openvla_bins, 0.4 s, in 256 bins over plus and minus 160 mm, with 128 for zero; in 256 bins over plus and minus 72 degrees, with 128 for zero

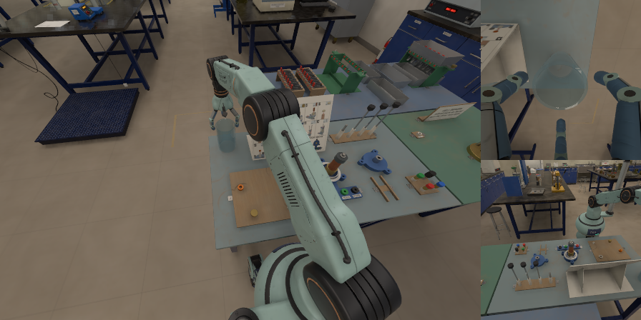R -78 -190 788, 0 57 82, -94 -29 20, 114, tips 0 -65 146, 56 33 147, -56 32 146. Base. Camera 718, 0 -57 -82

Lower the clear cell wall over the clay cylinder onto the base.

129 142 146 128 128 128 204 128 128 128 128 128 128 128 128 128 128 128 128
